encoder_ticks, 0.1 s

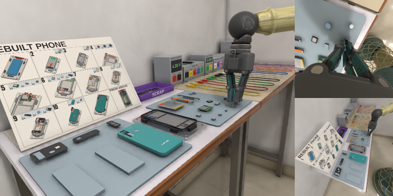R joints 144 65 44 116 -64 -81 -48, 619 -363 917, 0 14 -99, -100 3 0, 6. Torso joints 442. Camera 370 319 1140, 67 -69 -29, -73 -68 -7
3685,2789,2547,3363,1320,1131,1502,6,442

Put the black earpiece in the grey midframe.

3684,2760,2557,3347,1341,1132,1505,7,442
